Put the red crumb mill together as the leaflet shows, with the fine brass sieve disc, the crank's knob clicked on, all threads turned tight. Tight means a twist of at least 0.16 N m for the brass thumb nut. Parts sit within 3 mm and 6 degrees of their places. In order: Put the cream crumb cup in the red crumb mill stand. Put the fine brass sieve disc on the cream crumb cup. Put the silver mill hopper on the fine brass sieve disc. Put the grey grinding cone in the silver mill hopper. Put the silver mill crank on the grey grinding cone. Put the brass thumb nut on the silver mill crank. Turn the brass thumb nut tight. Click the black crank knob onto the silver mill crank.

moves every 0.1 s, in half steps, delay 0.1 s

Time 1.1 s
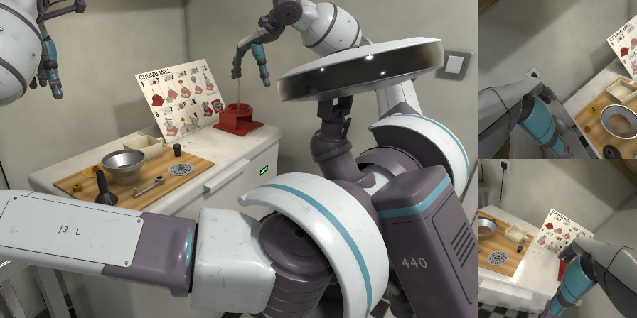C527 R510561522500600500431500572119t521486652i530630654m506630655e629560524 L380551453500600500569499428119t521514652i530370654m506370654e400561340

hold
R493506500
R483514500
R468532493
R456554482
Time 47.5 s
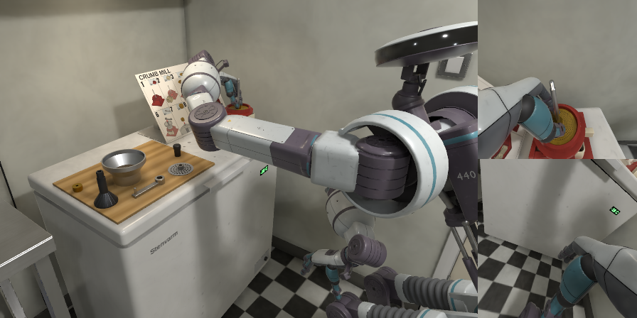C527 R573721450500600500436500577119t521486652i530630654m506630655e600653542 L499610604541590487467501406012t522464654i523419655m509444579e480587479

L477450508m499502509
L474444508t499501500m499500506e514452521
L472446504499500502500m500500503e516454519
L462452484500498503500m500500503e496468495
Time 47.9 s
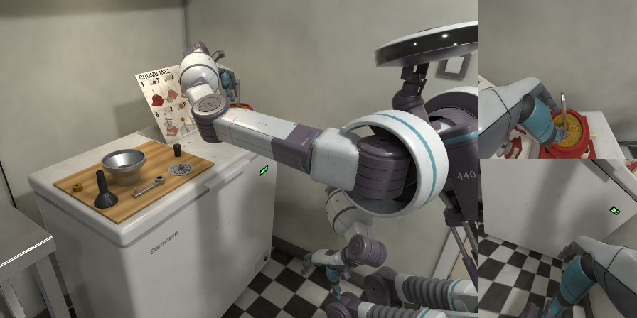C527 R573721450500600500436500577119t521486652i530630654m506630655e600653542 L495601606541590487467501406020t522470654i522414655m508446590e483581483

L449462457501496506500
L435472429501494506500
L433484413501494506500m500499501
L434492408502492507500e440508400
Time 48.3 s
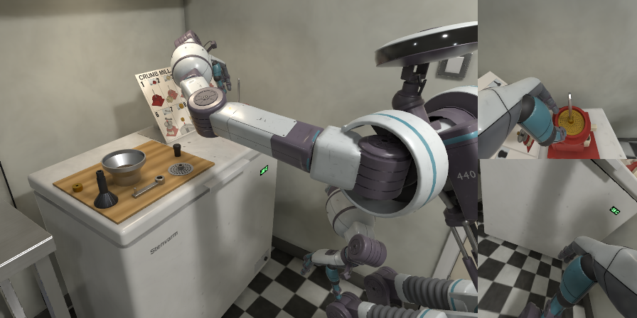C527 R573721450500600500436500577119t521486652i530630654m506630655e600653542 L485592598538592488470501405020t521470654i522413655m508446592e478576476

L436496408502492507500e445504397
L438496406502490507500e451504399
L438500406501490508500e458506402
L436502405500490510500e465506399
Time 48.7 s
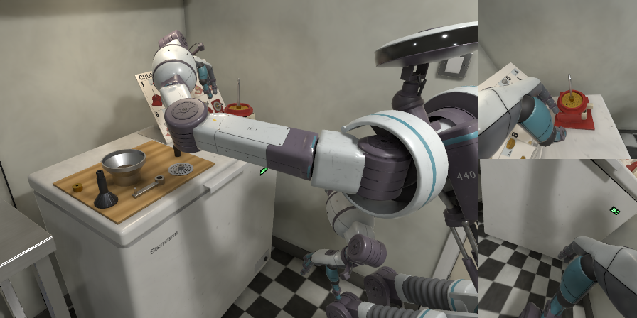C527 R572721450500600500436500577119t521486652i530630654m506630655e600653542 L471591578534594493476501403020t521470654i522413655m509446593e466578454

L438502406500488510500e470504396
L438502406503488510500e474504401
L439504407502490511500e481504401
L440506406500488510500e486502402
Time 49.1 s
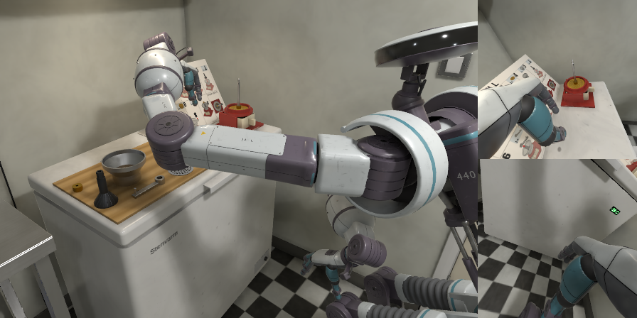C527 R573721450500600500436500577119t521486652i530630654m506630655e600653542 L458592558527596497484501401020t521470654i522413655m509446593e459579432

L440508406500488510500e490504403
L439508405500488510500e494506404
L438508406499488512500e498502409
L440510406499488512500e501500411
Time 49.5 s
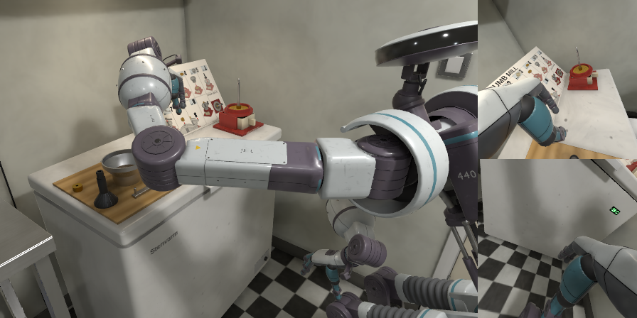C527 R573721450500600500436500577119t521486652i530630654m506630655e600653542 L445594538519598500493501400020t521470654i522413655m509446593e457580411

L442510407499490512500e506502412
L440512406500490510500e509502414
L440514406500490510500
L439516407498490509500
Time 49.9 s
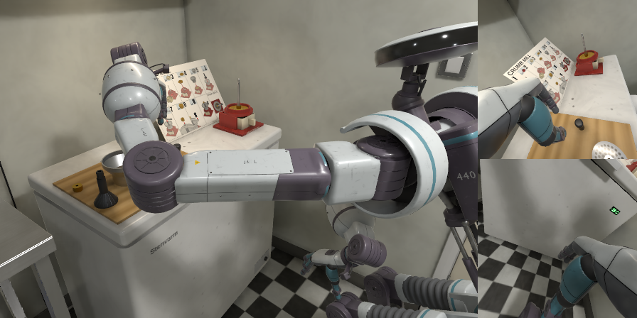C527 R573721450500600500436500577119t521486652i530630654m506630655e600653542 L432596518511599501501501400020t521470654i522413655m509446593e458580392

L441518409498490509500
L441522409498490509500
L444524408498492509500
L448530416498494506500
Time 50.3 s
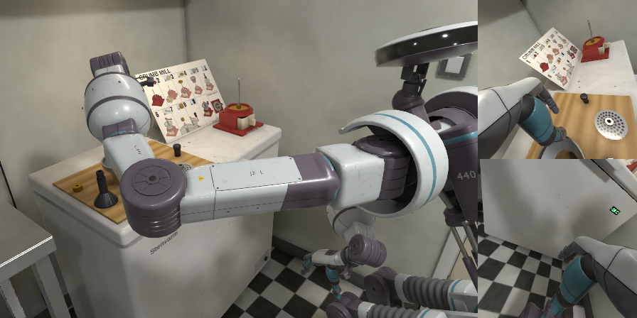C527 R573721450500600500436500577119t521486652i530630654m506630655e600653542 L419600498504600501509501400020t521470654i522413655m509446593e462582376

L455534429499494504500
L471534456
L487528480499498502500
L498518496
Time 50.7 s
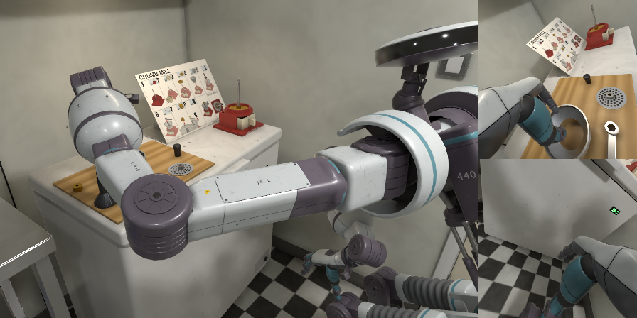C527 R572721450500600500436500577119t521486652i530630654m506630655e600653542 L410606483500600501513501401020t521470654i522413655m509446593e466582364

L500506500
hold
hold
hold
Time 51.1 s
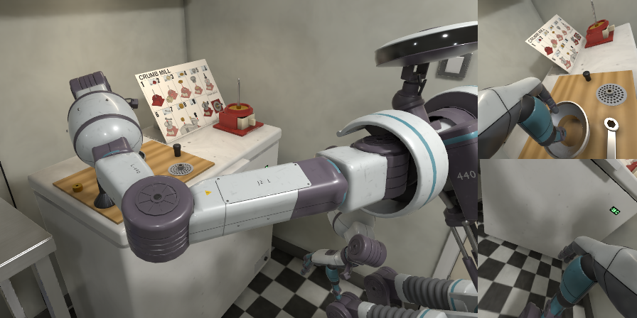C527 R573721450500600500436500577119t521486652i530630654m506630655e600653542 L409608482500600500513500401020t521470654i522413655m509446593e466583364

Lt500509502i500488500m500499506
Lt500532500i500466496m498484528
Lt500555490i502443484m496443545
Lt498556481i507444478m498413533
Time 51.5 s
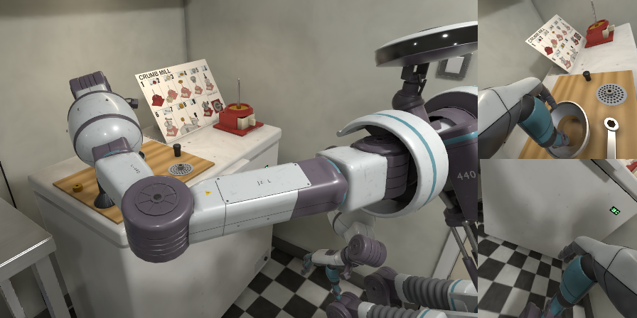C527 R573721450500600500436500577119t521486652i530630654m506630655e600653542 L409608482500600500513500401059t521492655i522389653m507437614e466583364

Lt499539480i507466483m500421509
Lt498520484i505484489
Lt501508491i502494495m500478492
hold
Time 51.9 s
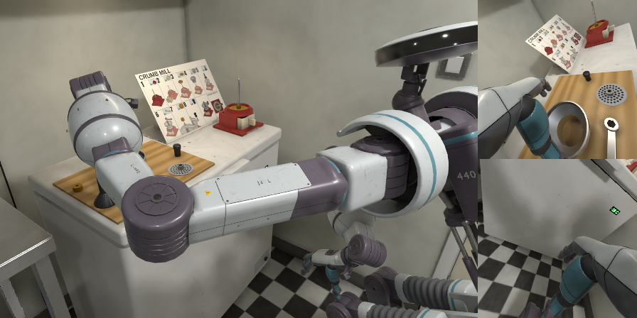C527 R573721450500600500436500577119t521486652i530630654m506630655e600653542 L409608483500600500513500401119t520542633i530342632m506348635e466583364

Lm500494497
L500504500t501493507i500503503m500503503
L500510497t501489510i500506506m500507507
L500520497500500497500t500489509i500509508m500510509
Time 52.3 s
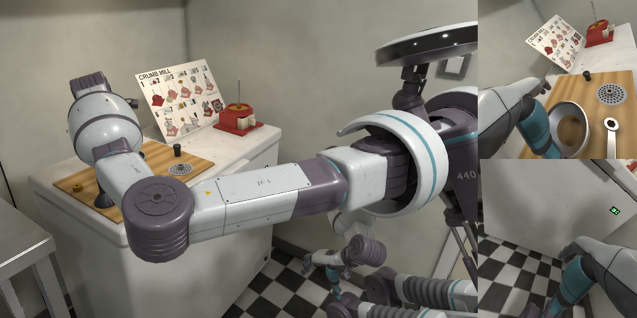C527 R573721450500600500436500577119t521486652i530630654m506630655e600653542 L409609482500600500513500401119t521540634i530342632m506342634e466583364

L500532497t500490506i500510509m500511509
L500538500t500492505i500511509m500505504
L500532500i500505504m500505504
L500520500t500498502i500504503m500504503
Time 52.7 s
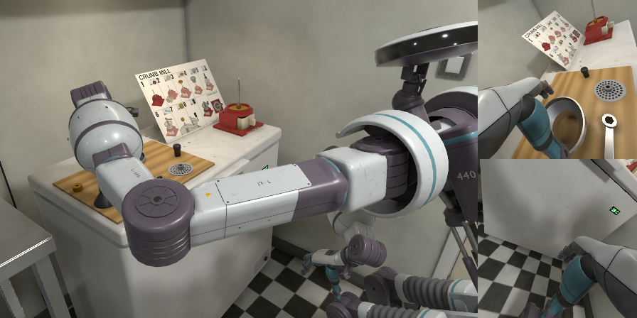C527 R572721450500600500436500577119t521486652i530630654m506630655e600653542 L409616482501600500513500401119t521528643i530355644m506353643e466583363

Lt500506497i500501500m500501500
Lt500509494m500501500
Lt500504497i500501501m500501501
Lt500497501
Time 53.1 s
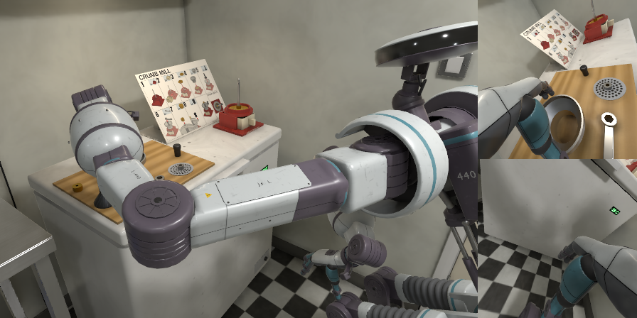C527 R573721450500600500436500577119t521486652i530630654m506630655e600653542 L409617482501600500513500401119t521533641i530356644m506356645e467584362

Lt501497501i500503502m500503502
Lt500496503i500505504m500505504
Lt500496503
Lt500495503i500505503m500505503
Lt500496502i500507504m500505503
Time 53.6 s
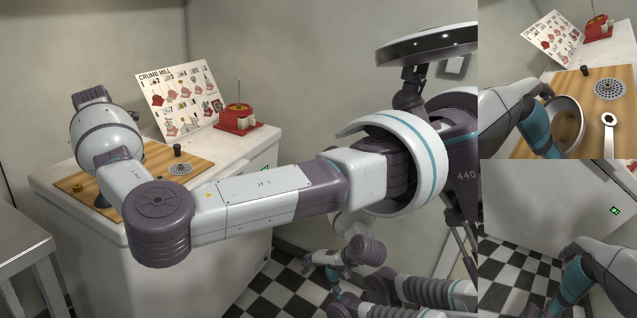C527 R573721450500600500436500577119t521486652i530630654m506630655e600653542 L409617482501600500513500401119t521527644i530361648m506360649e467584362

Lt500496502i500506504m500505503
Lt500497502i500501500m500505503
Lt500496502i500501499m500505502
Lt500496503i500500499m500499500
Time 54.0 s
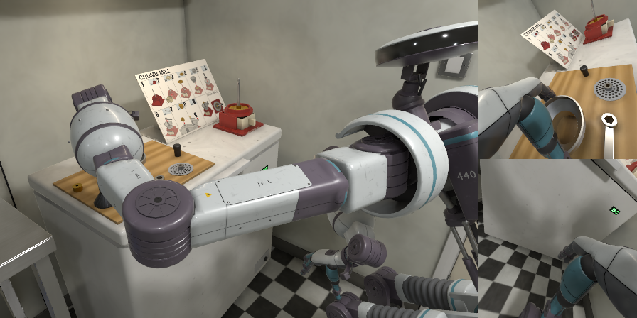C527 R573721450500600500436500577119t521486652i530630654m506630655e600653542 L409617482501600500513500401119t521522647i530365651m506366653e467584362

Lt500497501i500507503m500501500
Lt500489503i500513505m500505501
Lt500480504i500518505m500509501
L500500497t500477505i499519505m500508501
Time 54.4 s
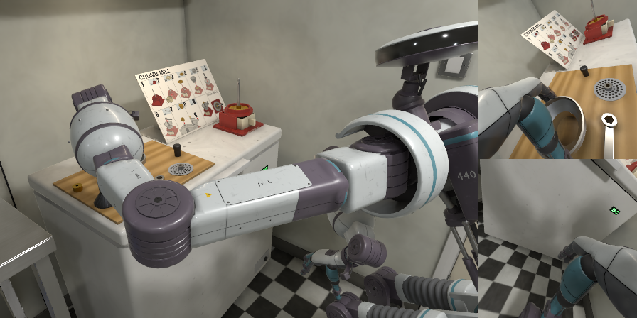C527 R573721450500600500436500577119t521486652i530630654m506630655e600653542 L409617482501600500513500401119t521520648i530367652m506368654e467584362

L498492499m500508501
L502480501t500479504e499492502
L514462505e498486503
L528448516
